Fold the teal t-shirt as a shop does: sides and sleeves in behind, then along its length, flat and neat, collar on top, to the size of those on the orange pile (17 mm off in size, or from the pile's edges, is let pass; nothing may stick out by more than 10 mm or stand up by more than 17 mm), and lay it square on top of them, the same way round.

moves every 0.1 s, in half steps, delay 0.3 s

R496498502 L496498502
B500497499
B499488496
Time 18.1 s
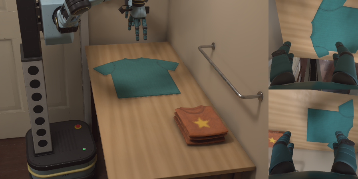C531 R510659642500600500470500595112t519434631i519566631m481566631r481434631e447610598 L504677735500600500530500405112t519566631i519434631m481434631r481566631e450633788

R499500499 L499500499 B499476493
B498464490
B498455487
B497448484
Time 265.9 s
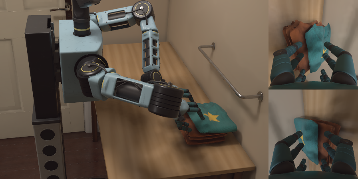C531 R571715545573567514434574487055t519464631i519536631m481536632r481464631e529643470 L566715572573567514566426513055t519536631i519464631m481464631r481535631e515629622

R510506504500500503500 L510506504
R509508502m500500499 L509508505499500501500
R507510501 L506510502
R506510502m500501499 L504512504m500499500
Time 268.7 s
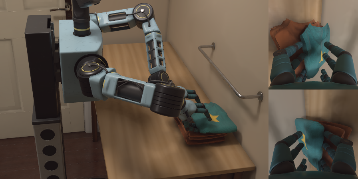C531 R578717546572568514434574487054t519464631i519535631m481535631r481464631e531643472 L572717573572568514566426513054t519536631i519466630m481468631r481535631e515632623

Ri500505500m500503500 L497500500i500497501
Ri500505499 Li500496501m500497499
Rm500501501 Li500495501m500498499
Rt500502500i500497499m500497500r500503500 L497500500499500501500t500498500i500503500m500503500r500497500
R496500502500500503500t500509498i500486498m500487498r500513498 L497500500499500504500t500492499i500512498m500513498r500488498
R496500502499500507500t500516497i500474495m500476495r500524495 L497500503498500509500t500485497i500523494m500523495r500478495
R496498502498500511500t500520495i500469491m500470491r500530491 L497498503498500511500t500482496i500527492m500527493r500473493
R494498500497500513500t500496501i500506501m500506501r500493501 L496498502497500516500t500504501i500494501m500493501r500506501
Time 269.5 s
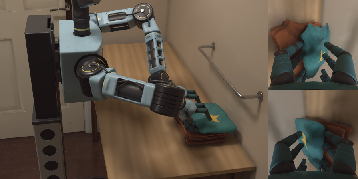C531 R578717546572568514433573487050t519467631i519534631m481533631r481467631e531643472 L572717573572568514567427513049t519533631i519468631m481468631r481532631e515632623

R494498500495500517500 L496498502496500520500
R496500502496500520500t500487503i500520505m500520505r500479505 L496500502493500523500m500482504r500518504
R499500501496500523500m500510502r500490502 L497500503494500524500
R499502501496500523500 L499502501493500526500t500501500i500496500
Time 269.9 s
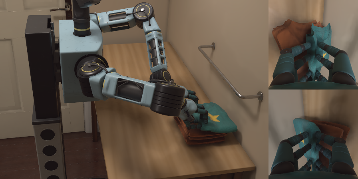C531 R577717546568572513429569486023t519477629i519517628m481518628r481483628e531642472 L572717573567573513572431514026t519524630i519482628m481482628r481518628e515632625

R499502501496500523500m500501500 L500502503496500526500i500498500
R501502501496500523500 L503504503494500524500
R501502501496500523500m500502500e507484517 L501504501494500524500
R503502503496500523500 L501504501494500524500
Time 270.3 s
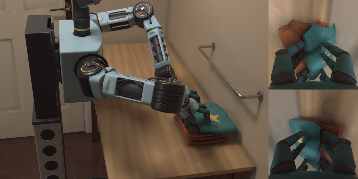C531 R577718546559580511422560485047t519468631i519531631m481531631r481468631e531640473 L572718573557582511580442516047t519532631i519469631m481469631r481531631e515633627

R503504503496500523500m500501500 L503504503496500523500
R503504503496500523500 L503504503496500523500
R503504503496500523500 L503504503494500522500
R503504503497500521500 L503504503494500522500
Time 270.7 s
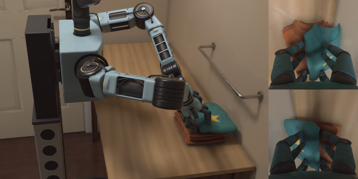C531 R577719546547588509414548483047t519468631i519531631m481532631r481468631e532638475 L572719573544589509588455517047t519532631i519469631m481468631r481532631e516635629

R500504503496500520500 L503506503496500520500
R501504501497500519500i500501500 L503506503496500520500
R503504503497500519500 L503506503496500520500
R503504503497500519500 L503506503497500519500
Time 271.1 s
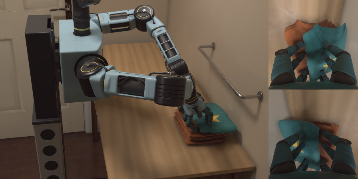C531 R578720546536593507409537482047t519468631i519531631m481532631r481468631e533637477 L573720573533594507592467518047t519532631i519469631m481468631r481532631e516638629

R503504503497500516500r500500499 L503504503497500516500
R500504503497500513500 L501504501497500513500i500499500r500501500
R500502503498500509500 L501504501496500510500
R500502503499500507500i500501500
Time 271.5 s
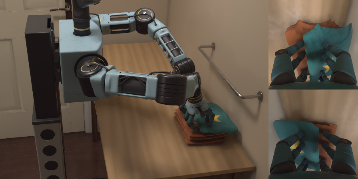C531 R578720546528596505406528482047t519468631i519532631m481532631r481468631e534638479 L573721574524597505595476519047t519532631i519469631m481469631r481532631e517641628

hold
hold
hold
Rr500500501
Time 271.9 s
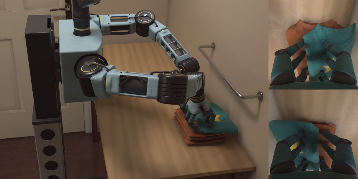C531 R579721547522597504404523481048t519468631i519532631m481532631r481468630e535639481 L573721574518598503596481519047t519532631i519468631m481468631r481532631e517642628

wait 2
R500502500500500497500t500505500i500495500m500495500r500505500 L500502503501500499500t500495500i500505500m500505500r500495500
R503502500 L503502503503500497500
R506502500500500494500t500505500r500505500 L504502504504500493500t500495500
R507502501501500493500t500505500i500495500m500495500r500505500 L506502502502500491500t500495500i500505500m500505500r500495500
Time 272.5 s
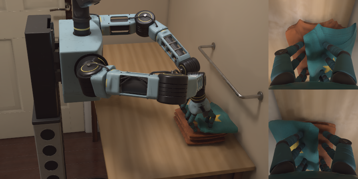C531 R579721547522597504404523481047t519469631i519532631m481532631r481469631e535639481 L573721574518598503596481519046t519531631i519468631m481469631r481532631e517642628

R506502502501500490500t500505500i500495500m500495500r500505500 L506502502502500491500t500495500i500505500m500505500
R506502502502500489500t500505500r500505500 L506502502501500490500t500495500r500496500
R506502502503500487500t500505500i500495500m500495500r500505500 L506502502502500489500t500495500i500505500m500504500r500496500
R507502501502500486500t500505500i500495500m500495500r500505500 L506502502503500487500t500495500i500505500m500504500r500496500
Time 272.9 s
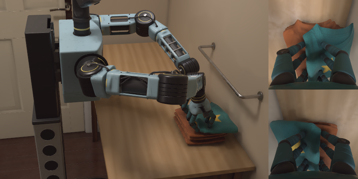C531 R580721547526596505405526481032t519476631i519525631m481525631r481475631e535639480 L575721574523597505595477519033t519525631i519475631m481476631r481526631e517642628

R507502501502500483500t500505500r500505500e499496499 L506502502503500484500t500495500m500504500r500496500
R506502502503500481500t500505500i500496500m500496500r500505500 L503502503503500484500t500495500i500504500m500504500r500496500e498486496
R506502502503500479500t500505500i500496500m500496500r500505500 L504502504504500480500t500495500i500504500m500504500
R506502502504500477500t500505500i500496500m500496500r500505500 L504504504504500480500t500495500i500505500m500504500r500497501
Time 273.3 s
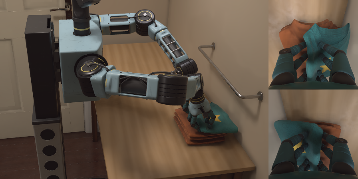C531 R581721547533594506408534482022t519482631i519520631m481520631r481479631e534639480 L576721574530595506594470518023t519519631i519480631m481480631r481522630e517641628

R506502502504500477500t500505500i500496500m500496500r500505500 L506504502504500480500t500495500m500504500r500502501
R503502503504500480500t500505500i500496500m500496500r500505500 L503504503503500481500t500494499i500505500m500504500
R503502503505500483500t500506500i500496500m500496500r500506500 L503504503503500484500t500494499i500505500m500504500
R503502503503500487500t500506499i500495500m500496500 L503502503502500489500t500494499i500505500m500499500
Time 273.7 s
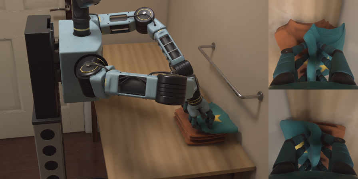C531 R582721547543590508412544483014t519487631i519517631m481517631r481483631e534639478 L577721574538592508590461517015t519515631i519483631m481483631r481520631e516638627

Rt500506499i500495500m500501500r500507499 Lt500495500i500505500
Rt500507499i500495500r500507499 L500502503501500496500t500495500i500505500
Ri500494500r500508499 Lt500500499i500506500
R499502501499500499500t500501499i500498499r500508499 Lt500494498i500508497m500505499r500493499
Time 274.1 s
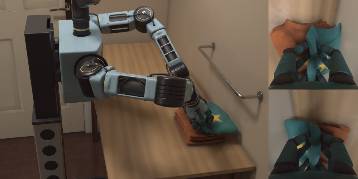C531 R583721547550586510415551483007t519491632i519514632m481516631r481486632e533639477 L577721574545589509587455517009t519511632i519486632m481484631r481522631e516637627

Rt500508497i500489496m500491498r500511496 Lt500484492i500522489m500520492r500479492
Rt500517491i500475487m500477490r500525487 Lt500475487i500533479m500531483r500467483
Rt500526485i500464478m500465481r500536476 Lt500474484i500536475m500531480r500467480
Rt500526483i500462474m500465478r500537473 L499502501t500474485m500528482r500470483
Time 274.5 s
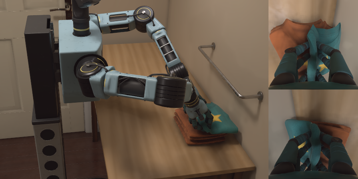C531 R583721547550586510416551483006t519492632i519514632m481516631r481488633e533639477 L578721574545589509587454517006t519510631i519488632m481488629r481517630e516637626

Ri500463475m500468479r500536474 Lr500471483
R500504500m500469480
hold
hold
hold
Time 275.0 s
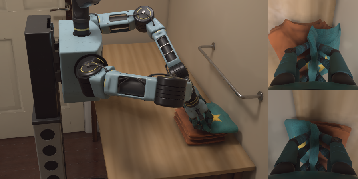C531 R583721547551586510416552483002t519494631i519512631m481511630r481490631e533639477 L578721574546589509587453516003t519509631i519489631m481492628r481513629e516637626

hold
R497502500499500499500 L499502501500500497500
R499500499500500497500 L499500501500500494500
R499494499501500493500 L499496501501500487500
R499490499502500489500 L499492501502498483500
R497488500502500483500e499496499 L497488500504500477500m500526483
R497486500502500480500 L496486502504500474500
R497484500503500479500 L496484502504500471500
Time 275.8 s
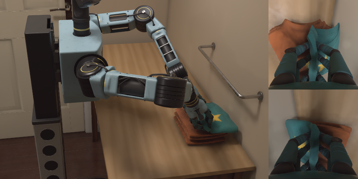C531 R583720547553584510417554484002t519494631i519512631m481511629r481490631e533640476 L578721574549587510585450516003t519509631i519490631m481493628r481513629e516636626

R497482500504500477500 L496484502504500471500
R496484502506500476500i500464476 L496484502504500471500
R496484502505500473500 L496484502505500470500
R496486502505500470500 L494484500505500470500
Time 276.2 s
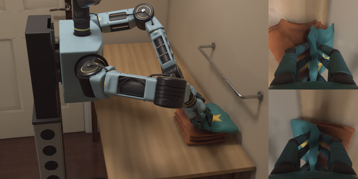C531 R583718547562578512424563485002t519493631i519511631m481510629r481490631e532639475 L578718574562578512576437515003t519509631i519490631m481493627r481513629e516633625

R496486502507500468500 L494486500507500468500
R496488502505500473500 L497488500505500473500i500534477e504516493
R496490502506500478500 L497490500503500479500e504518498
R497494500503500484500 Lr500470482e503514503
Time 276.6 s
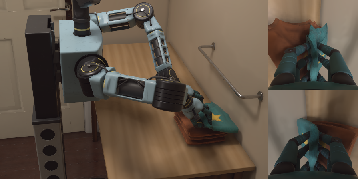C531 R583716547571569514433573486002t519493631i519511631m481510629r481490631e532642474 L578716575572568514567427513003t519509631i519490630m481494627r481514629e515632623

R497496500502500491500
R497498500 L496498502501500496500
hold
hold
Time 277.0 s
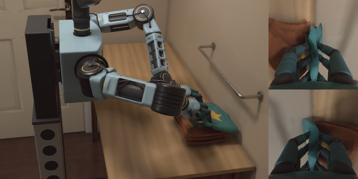C531 R583714547579560515442580488002t519493632i519511631m481510629r481490631e531644473 L578714574579560515559420512002t519509631i519490630m481494627r481514629e516633623

hold
hold
hold
hold
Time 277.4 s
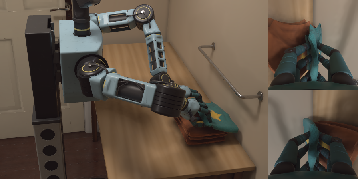C531 R583714547579559516442581489002t519493632i519511631m481510629r481490631e531644473 L578715575579559515558419511002t519509631i519490630m481494627r481514629e516634623

L497500503
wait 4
L496500502
R494498500 L494498500
R492500500 L490500499
R489500501 L487498499
R487500499 L484498500
R484498500e500496500 L484498500
R483500498e502494507 L484500500500498500500
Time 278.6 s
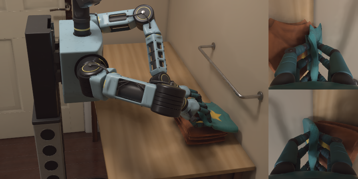C531 R582715547579559515442581489002t519493632i519511631m481510629r481490631e531644472 L577715574579559515558419511002t519509631i519490630m481494627r481514629e516634623

R483500498500500497500e503490508 L483500498
R483500498e503486508 L483502498
R483500498e505480512 L483502498
R483500498e505476515 L483502498
